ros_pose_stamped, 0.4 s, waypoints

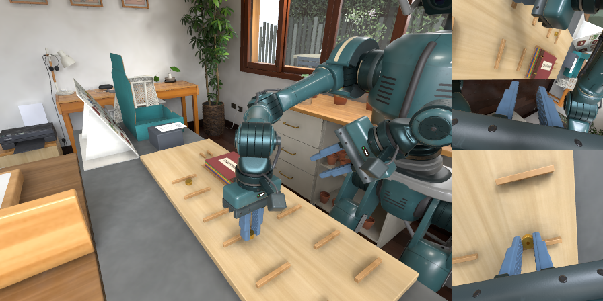R 556 -68 50, 1 0 -100, 100 0 1, 18. L 389 -38 170, 13 -76 -64, 11 -63 77, 30. Base. Camera 809 232 423, -49 -76 -43, -84 55 -1
right_pose: {position: {x: 0.5560, y: -0.0680, z: 0.0503}, orientation: {x: 0.707, y: 0.707, z: 0.006, w: 0.005}}
right_gripper: {position: 0.0184}
left_pose: {position: {x: 0.3892, y: -0.0384, z: 0.1702}, orientation: {x: 0.902, y: 0.078, z: 0.038, w: 0.423}}
left_gripper: {position: 0.0301}
base: {forward: 0.0000, left: 0.0000, turn_left: 0.000}

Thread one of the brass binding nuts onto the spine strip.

right_pose: {position: {x: 0.5258, y: -0.1319, z: 0.0803}, orientation: {x: 0.669, y: 0.743, z: 0.002, w: 0.005}}
right_gripper: {position: 0.0000}
left_pose: {position: {x: 0.3886, y: -0.0392, z: 0.1704}, orientation: {x: 0.902, y: 0.078, z: 0.038, w: 0.423}}
